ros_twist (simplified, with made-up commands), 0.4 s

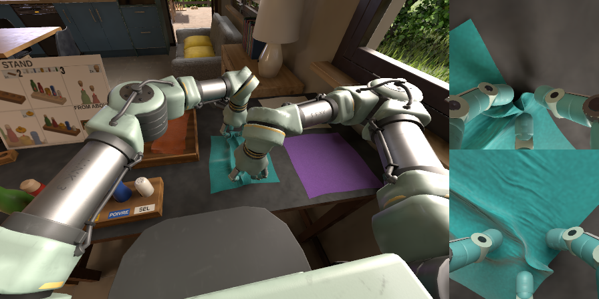R 384 -129 29, 22 3 -97, -97 6 -22, 46, tips 0 -31 147, 27 15 146, -26 16 146. L 590 -132 19, 24 4 -97, 97 -7 24, 24, tips 0 20 146, 18 -10 147, -17 -10 147. Base. Head -10 48. Camera 103 -15 472, 66 -12 -75, -17 -98 0

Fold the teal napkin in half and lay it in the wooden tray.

right_twist: {linear: {x: 0.000, y: 0.002, z: -0.020}, angular: {x: 0.00, y: 0.00, z: 0.00}}
right_gripper: {position: 0.045}
right_thumb: {thumb_x: 0.000, thumb_y: 0.000, thumb_z: 0.000}
right_index: {index_x: 0.000, index_y: 0.000, index_z: 0.000}
right_middle: {middle_x: 0.000, middle_y: 0.000, middle_z: 0.000}
left_twist: {linear: {x: 0.000, y: 0.000, z: 0.000}, angular: {x: 0.00, y: 0.00, z: 0.00}}
left_gripper: {position: 0.030}
left_thumb: {thumb_x: 0.000, thumb_y: 0.000, thumb_z: 0.000}
left_index: {index_x: 0.000, index_y: 0.000, index_z: 0.000}
left_middle: {middle_x: 0.000, middle_y: 0.000, middle_z: 0.000}
cmd_vel: {linear: {x: 0.000, y: 0.000}, angular: {z: 0.000}}
head: {pan: 0.00, tilt: 0.00}
